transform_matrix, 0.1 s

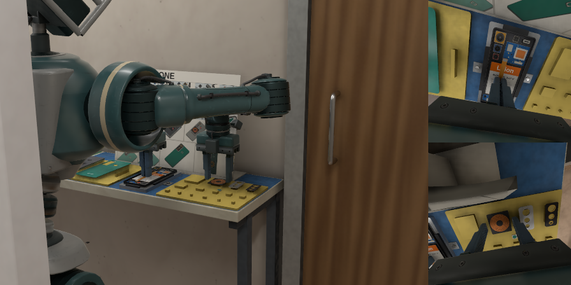R 491 -163 30, 0 0 -100, 5 -100 0, 54. L 425 34 31, 1 0 -100, 1 -100 0, 3. Base. Camera -867 -923 527, 84 48 -25, 49 -87 -1
right matrix: 0.999 0.050 0.003 0.491 0.050 -0.999 -0.003 -0.163 0.003 0.003 -1.000 0.030; gripper: 0.054
left matrix: 1.000 0.009 0.006 0.425 0.009 -1.000 0.004 0.034 0.006 -0.004 -1.000 0.031; gripper: 0.003
base: 0.000 0.000 0.000

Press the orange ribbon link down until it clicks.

right matrix: 0.999 0.050 0.003 0.491 0.050 -0.999 -0.003 -0.163 0.003 0.003 -1.000 0.029
left matrix: 1.000 0.009 0.006 0.425 0.009 -1.000 0.004 0.034 0.006 -0.004 -1.000 0.023; gripper: 0.006
